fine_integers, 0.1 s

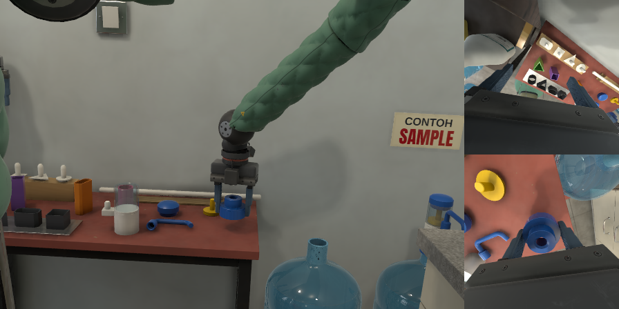R 397 -622 837, 0 0 -100, -50 -87 0, 64. L 740 -14 1058, 0 0 -100, 0 -100 0, 110. Camera -591 -287 1238, 92 -30 -24, -30 -95 5
39700,-62198,83656,30343,-8106,-23,6412,73959,-1388,105815,-31398,-14,29,11000

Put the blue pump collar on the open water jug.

39673,-65806,84819,30352,-8124,-19,5419,73935,-1365,105825,-31405,-16,13,11000
